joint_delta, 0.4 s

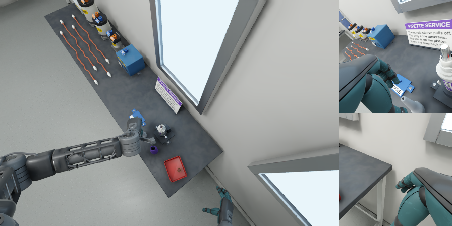R joints -56 21 -14 112 -50 -19 102, 177 -201 68, 17 38 -91, 91 -42 0, 96, tips 15 -12 123, 21 106 124, 4 106 125, -13 107 122. L joints 9 46 -59 112 -8 -75 94, 389 216 128, 1 -1 -100, -89 -45 -1, 48, tips 15 -15 124, 23 -78 125, 7 -79 125, -10 -40 66. Torso joints 555. Base. Camera 214 15 933, 35 10 -93, 27 -96 0

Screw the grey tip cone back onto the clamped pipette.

R501499500498499502501500t500500500 L505471478424479546521497t500497500i500501500m500501500r500499500 T501 B500500500
